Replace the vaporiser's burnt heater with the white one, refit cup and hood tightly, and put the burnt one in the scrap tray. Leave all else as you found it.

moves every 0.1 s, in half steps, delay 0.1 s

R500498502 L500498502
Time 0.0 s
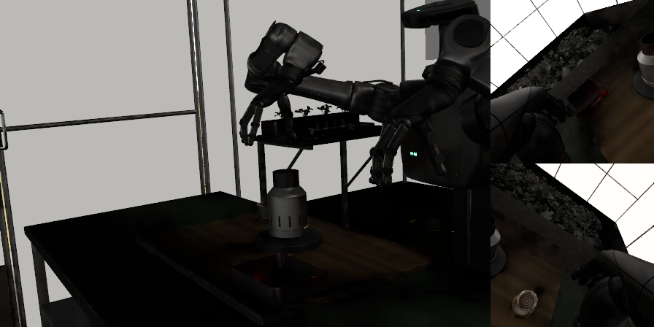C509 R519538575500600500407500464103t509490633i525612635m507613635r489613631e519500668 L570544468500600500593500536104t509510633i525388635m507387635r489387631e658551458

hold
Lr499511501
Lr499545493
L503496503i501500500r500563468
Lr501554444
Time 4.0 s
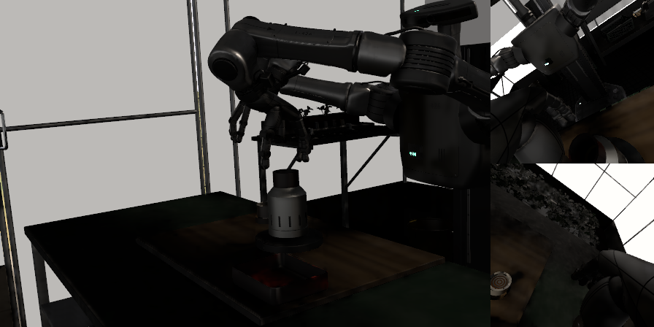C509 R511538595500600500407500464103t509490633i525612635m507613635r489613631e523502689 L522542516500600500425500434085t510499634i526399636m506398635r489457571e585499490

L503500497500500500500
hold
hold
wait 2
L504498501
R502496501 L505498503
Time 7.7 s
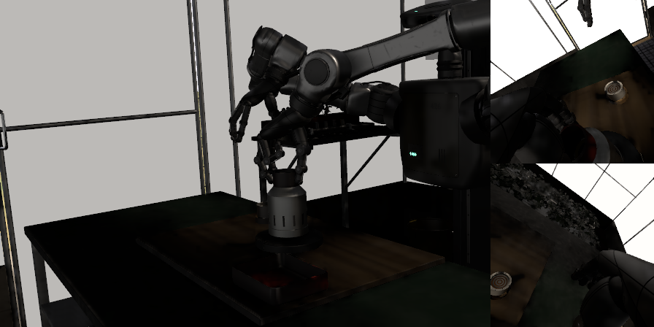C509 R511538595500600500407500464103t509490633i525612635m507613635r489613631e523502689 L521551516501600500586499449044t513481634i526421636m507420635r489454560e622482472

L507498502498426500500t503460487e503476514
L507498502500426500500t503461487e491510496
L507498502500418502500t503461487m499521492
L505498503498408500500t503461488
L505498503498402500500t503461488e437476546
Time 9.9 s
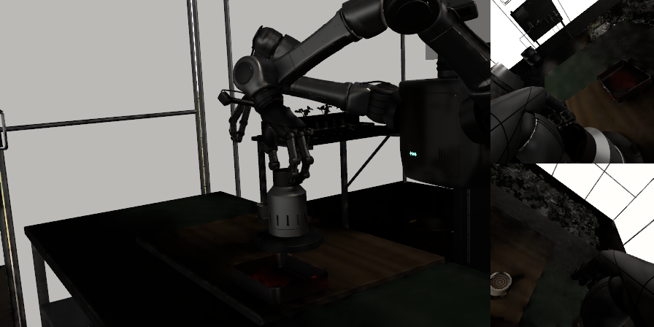C509 R511538595500600500407500464103t509490633i525612635m507613635r489613631e523502689 L522551516500600500441500581045t513481634i526421636m506420635r489454560e586468513

L502498501500502500500
L502498501500510500500t500500499i500499500
L502498501500524500500t500501500m500500499
L502498500500548500500t499504500i500496500m500496500
L501498498500578500500t499506500i499493499m500491499r500502505e535486467
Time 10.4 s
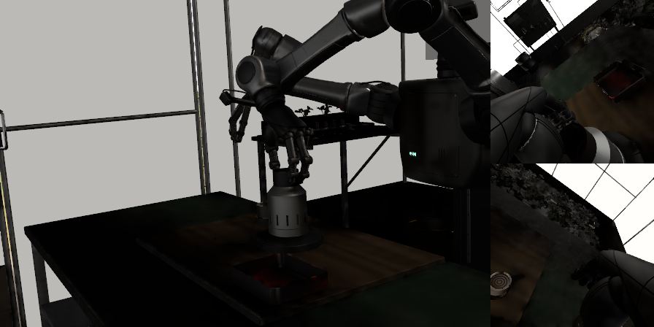C509 R511538595500600500407500464103t509490633i525612635m507613635r489613631e523502689 L522551516500600500449500586050t513483634i527418636m506418635r489454560e587468512

L502498500500596502500t499506500i499491499m501490500r500501506
L504498501500600502500t499503500i499495500m501495500r500501506
L504498499500602502500r500501506e563506429
L501500498502602500500
L504500499502602500500t500499500r500501504
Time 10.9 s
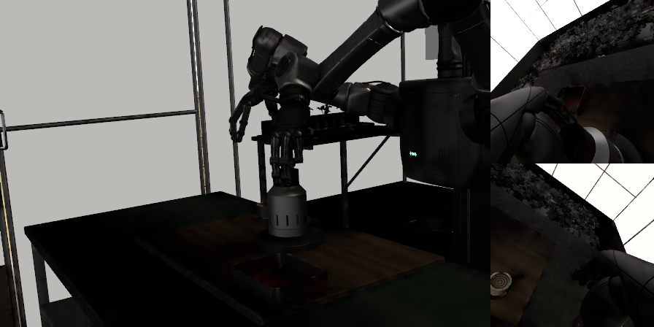C509 R511538595500600500407500464103t509490633i525612635m507613635r489613631e523502689 L522551516500600500533500594065t512490634i526409636m507409635r489456568e601465497

L504498499502602501500e574534422
L504498499502602501500
L502498500502602501500e562534444
L501500498502596501500
L501498498502586501500
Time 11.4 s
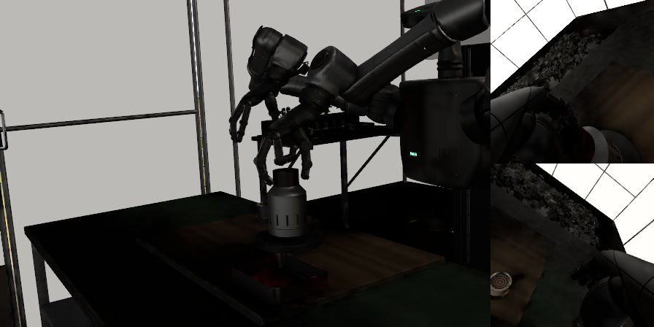C509 R512538594500600500407500464103t509490633i525612635m507613635r489613631e523502689 L522551516501600499597499526064t512489634i525409636m507409635r489457571e620473479

L501498498502580501500
L500496500502576501500
L500496500502572501500e485556473
L500498502502574500500e473590463
L502500500501586498500
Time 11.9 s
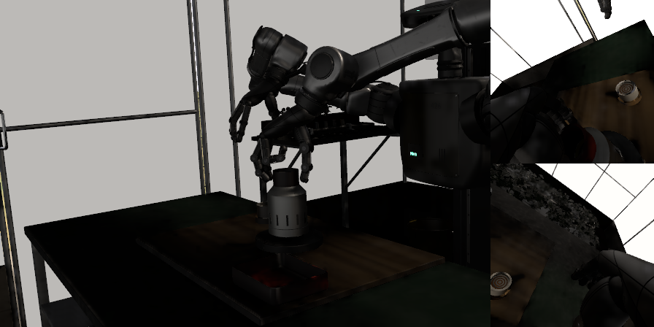C509 R511538595500600500407500464103t509490633i525612635m507613635r489613631e523502689 L522550516500600499588500452064t512489634i525409636m507409635r489457571e624481472

L502500500502596500500
L501498504502600500500
L503498503501602498500
L503498503500602498500e399540543
L501500504500602498500
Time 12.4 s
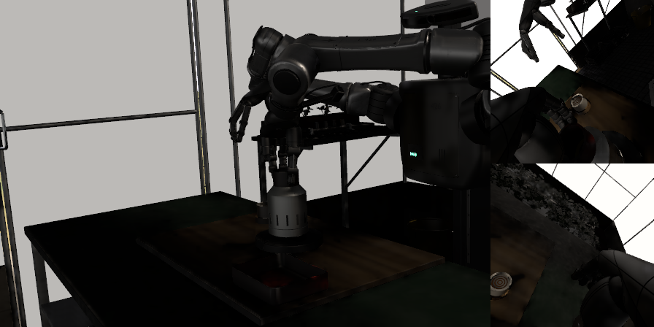C509 R511538594500600500407500464103t509490633i525612635m507613635r489613631e523502689 L522551515499600500517500401064t512489634i525409636m507409635r489457571e608499472

L501498504499602496500e402516569
L502500501497598497500
L502498501497578497500e432506560
L502498501497554497500
L504498501498530499500
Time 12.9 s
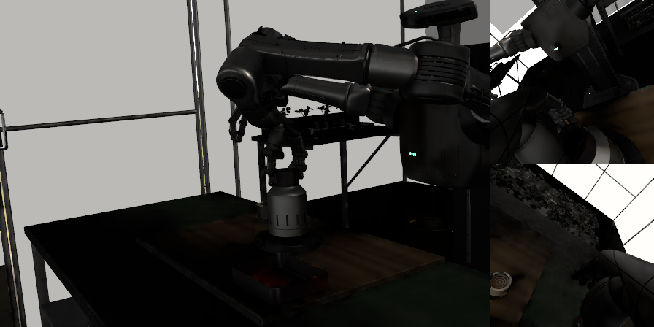C509 R511538595500600500407500464103t509490633i525612635m507613635r489613631e523502689 L522551516499600501434500425064t512489634i525409636m507409635r489457571e587503486

hold
hold
L502498500
Lt500498500i500501500m500502500
L504498499498498499500t501494500i500505500m500506500
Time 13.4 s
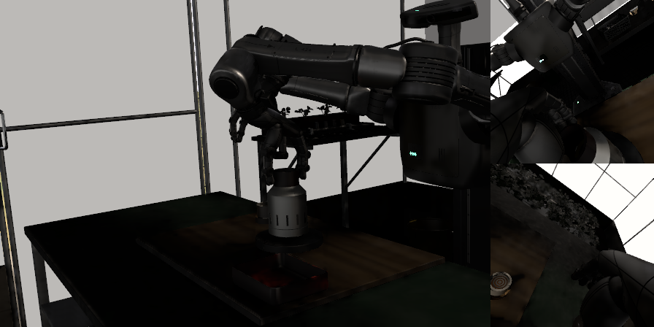C509 R511538594500600500407500464103t509490633i525612635m507613635r489613631e523502689 L522551516500600500424500434064t512489634i525409636m507409635r489457571e584504488

L504500499498496500500t501491500i500508500m500509500
Lt502490500i500510500m500510500
Lt502490500i500511500m500511500
L502498500t500502500m500499500
Lt501486498i499507499m500507498r500500498
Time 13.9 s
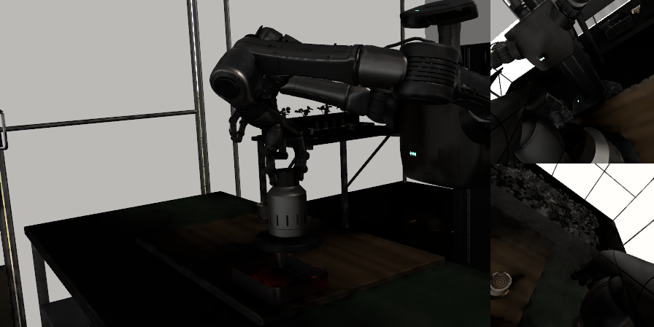C509 R511538595500600500407500464103t509490633i525612635m507613635r489613631e523502689 L522551516500600499426499433047t513481634i526419636m507419636r489457571e585504488

Lt502471492i498514496m500514495r500500497
Lt504460487i498519494m499519493r500500497
Lt504462488i498520495r500500497
L504498501500494500500t504461487i497522494m499521493r500500497
L504498501500476500500t504462487r500500497
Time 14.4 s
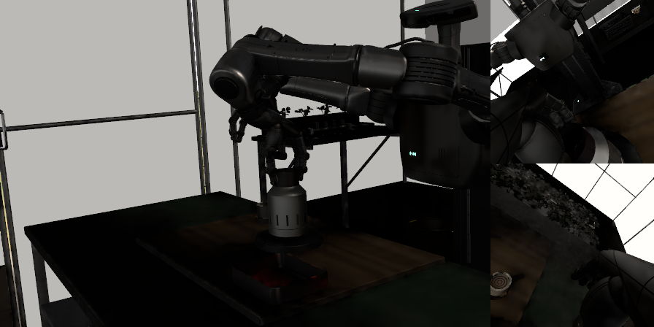C509 R511538595500600500407500464103t509490633i525612635m507613635r489613631e523502689 L522551515500600499426499433044t514479634i526419635m506419635r489457568e585504488

L502498500500454500500t504461487i497522495r500499497
L502498500500428500500t504461487r500499497e543488465
L504498499500408500500t504461487r500499497
L504498499502400501500t504461487r500499497
L502498500502398501500t504461487e585476451
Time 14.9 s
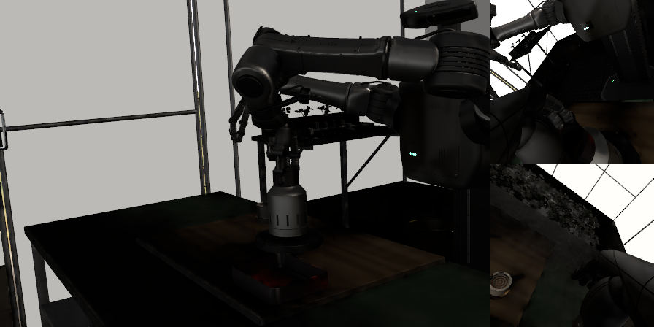C509 R511538595500600500407500464103t509490633i525612635m507613635r489613631e523502689 L522551515501600498479499402044t514479634i526419636m506419635r489455563e595501480

L502498500500398502500t503461487r500499498
L502498500500400502500t503461487r500499499e582458472
L502498500501402504500t503461487r500499499
L502498500499404502500t503461487
L502498500500410502500t503461487e543434514
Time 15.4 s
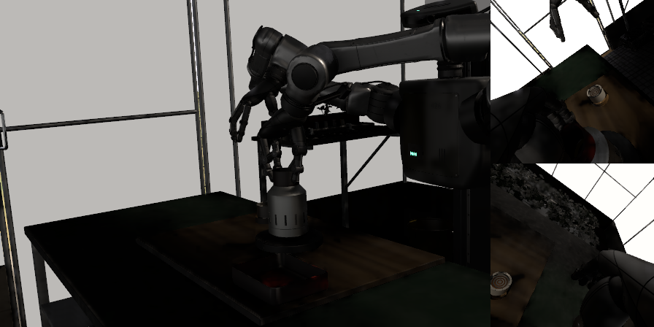C509 R512538595500600500407500464103t509490633i525612635m507613635r489613631e523502689 L522551515501600499567499426044t514479634i526419636m506419635r489454560e618491470

L502498500500416502500t503461487
L502498500499420502500t503461487
L502498500499420502500t503461487
L504498499499418502500t503461487
L502498500500410502500t503461487
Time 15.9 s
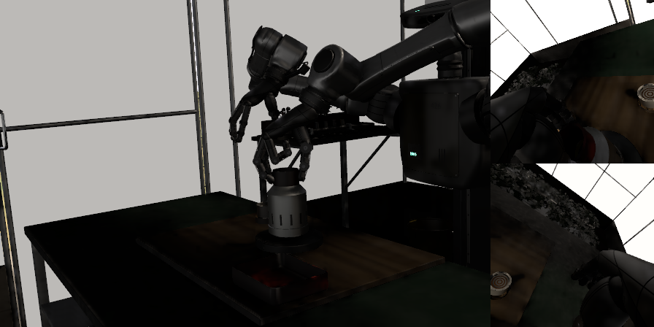C509 R511538595500600500407500464103t509490633i525612635m507613635r489613631e522502689 L522551516501600500600499496044t514479634i526419636m506419635r489454560e624477474

L502498500500402500500t503461487
L502498500498400500500t503461487
L502498500498400500500t503461487e425470563
L502498500498400500500t503461487
L502498500498400500500t503461487e420476577
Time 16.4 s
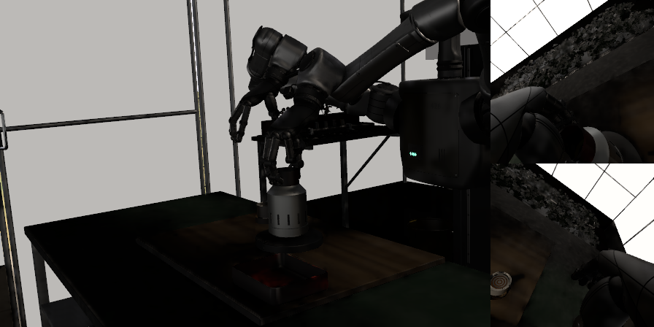C509 R511538595500600500407500464103t509490633i525612635m507613635r489613631e523502689 L522550516500600501563500578044t514479634i526419636m506420635r489454560e611472484

L503498497498400500500t503461487m501520494
L503498497498398499500t503461487
L504498499500400498500t503460487m500519494e433506570
L502498500498404500500t503460487
L502498500498422500500t503460487e453502563
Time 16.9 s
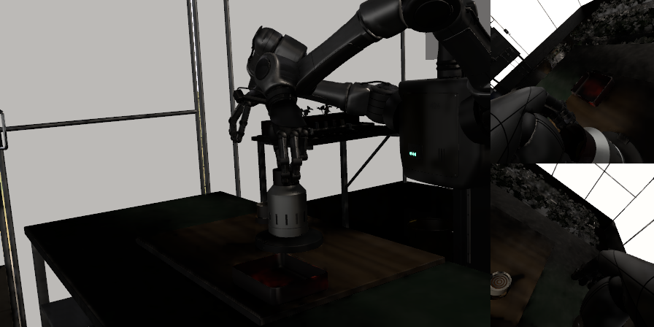C509 R511538595500600500407500464103t509490633i525612635m507613635r489613631e523502689 L522550515500600500473500596044t514480634i526420636m507420635r489454560e592468503

L504498499500444500500t503460486
L504498499500470500500t503460487e480504528
Lt503460486
Lt503460486
Lt503460486
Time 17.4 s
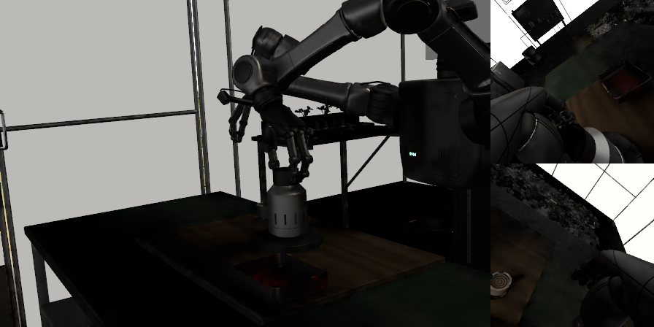C509 R511538595500600500407500464103t509490633i525612635m507613635r489613631e523502689 L522550516500600500441500580044t514480634i526420636m507420635r489454560e586468513

Lt502469491i498516496m500515495
L504498499498502500500t500489498i499506499m500505499
L502498500498504500500t500501500i500499500m500499500
L502498500500502500500
L502498500500504500500i500499500m500499500
L502498500500516500500t500499500i500499500
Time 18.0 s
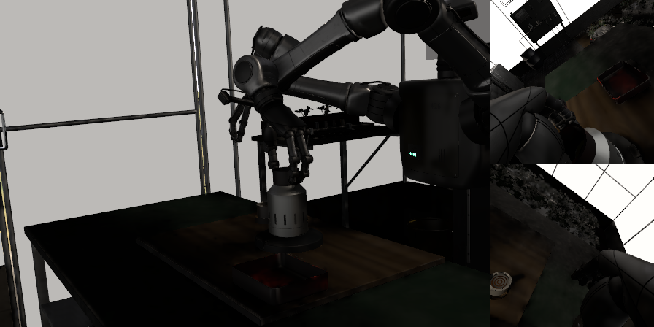C509 R511538595500600500407500464103t509490633i525612635m507613635r489613631e523502689 L522550515500600500442500581048t513483634i527418636m507418636r489454560e586468513

L502498501500534500500t500502500i500497500m500497500
L502498500500564500500t499506500i499494500m500493500r500501503
L502498500500590500500t499508500i499492500m500489500r500501506
L504498499502600500500t499506500m500493500r500501507e555490439
L504498499502602501500t500502500i500497500m500498500r500501506
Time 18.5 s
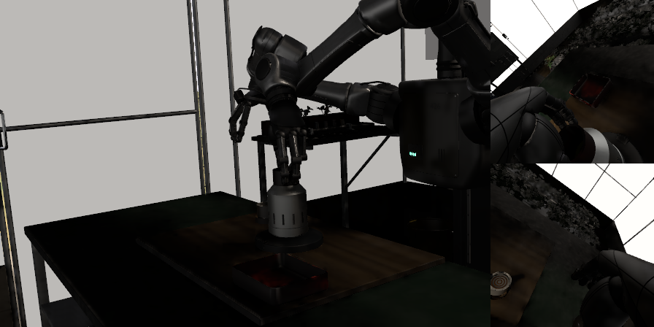C509 R511538595500600500407500464103t509490633i525612635m507613635r489613631e523502689 L521550516501600499494501600063t512489634i526411636m507409636r489455564e593466506

L504498501500602502500r500501505
L504498501500602502500t500499500r500501504e570520423
L502498500502602501500
L502498500502602500500
L504500499502602500500e567536438
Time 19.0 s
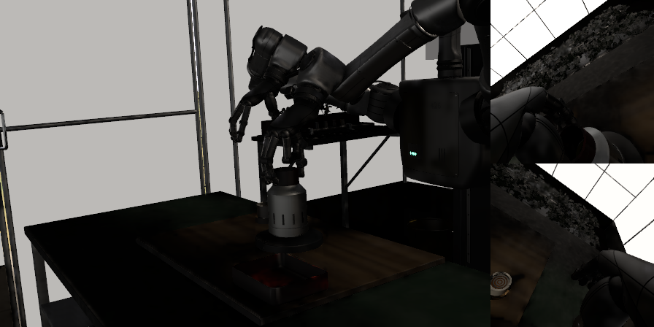C509 R511538595500600500407500464103t509490633i525612635m507613635r489613631e523502689 L522550516501600499579500561064t512489634i526409636m507409636r489456571e611468486

L504500499502600501500
L502496500504594501500
L500496500504586501500
L500496500502580501500
L500498498500576502500e490544478
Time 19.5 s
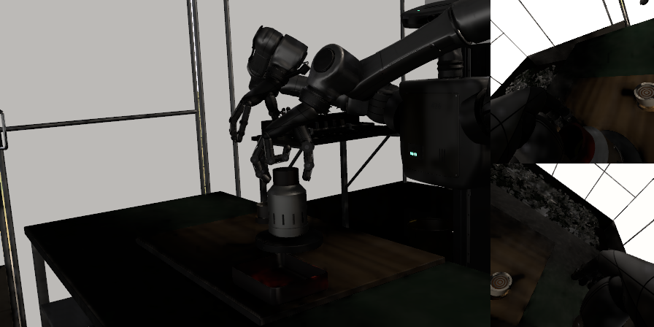C509 R511538594500600500407500464103t509490633i525612635m507613635r489613631e523502689 L522550515501600499597499477064t512489634i526409636m507409636r489456571e624476475

L500498500502576500500e477582464
L500498500501584498500e460592471
L502498500502594500500
L503498503502600500500
L501498506501602498500e410552526
